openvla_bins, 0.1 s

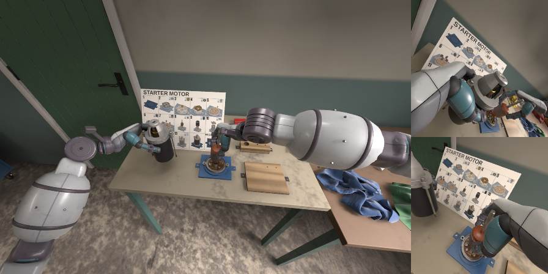R 49 50 645, -30 73 62, -15 -67 72, 46, tips 20 22 153, 35 87 154, 8 90 155. L -186 11 614, 95 26 16, -4 63 -78, 77, tips 13 -11 153, 32 -106 155, 8 -110 155. Base. Camera 608, 0 -73 -69

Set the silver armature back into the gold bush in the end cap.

127 129 129 128 128 128 67 129 128 128 127 127 127 128 128 128 128 128 128 128 128 128 133 128 128 128 128 128 128 128 128 128 128 128 128
